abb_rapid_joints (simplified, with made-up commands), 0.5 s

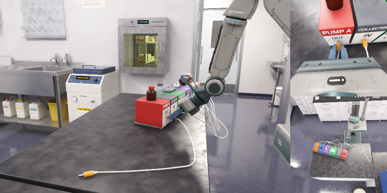R joints 15 33 -8 134 -14 -35 10, 547 -174 909, 71 -18 -68, -25 -97 0, 12. Torso joints 545. Base. Camera 450 669 1203, 24 -94 -24, -97 -25 1
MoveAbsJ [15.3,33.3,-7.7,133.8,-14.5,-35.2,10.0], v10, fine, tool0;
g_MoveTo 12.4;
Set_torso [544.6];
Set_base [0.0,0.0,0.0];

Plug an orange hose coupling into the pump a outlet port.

MoveAbsJ [15.0,35.0,-7.6,130.2,-13.8,-35.0,10.1], v30, fine, tool0;
g_MoveTo 0.0;
Set_base [-0.1,0.0,0.0];
